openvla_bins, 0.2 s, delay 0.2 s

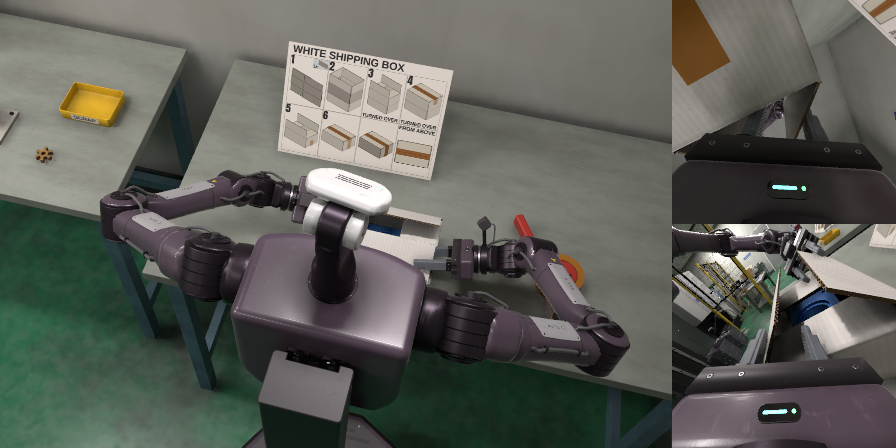R 192 77 1753, -98 -2 20, 18 -43 88, 49. L 22 -33 1817, 97 22 11, 22 -98 3, 49. Base. Camera 1639, 3 -55 -84

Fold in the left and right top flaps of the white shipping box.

129 127 131 127 128 129 72 127 132 127 128 127 127 71 128 128 128
